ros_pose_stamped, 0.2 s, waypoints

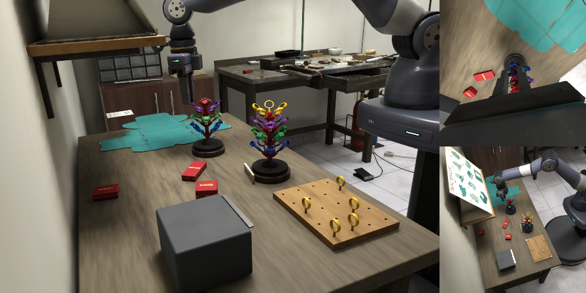R 599 -274 950, -1 1 -100, -67 -75 0, 21. Base. Camera 917 552 1151, -41 -84 -36, -89 46 -6
pose: {position: {x: 0.5989, y: -0.2742, z: 0.9503}, orientation: {x: -0.935, y: 0.356, z: 0.007, w: 0.002}}
gripper: {position: 0.0211}
base: {forward: 0.0000, left: 0.0000, turn_left: 0.000}

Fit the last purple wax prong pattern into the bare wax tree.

pose: {position: {x: 0.5984, y: -0.2729, z: 0.9503}, orientation: {x: -0.935, y: 0.356, z: 0.006, w: 0.002}}
gripper: {position: 0.0202}
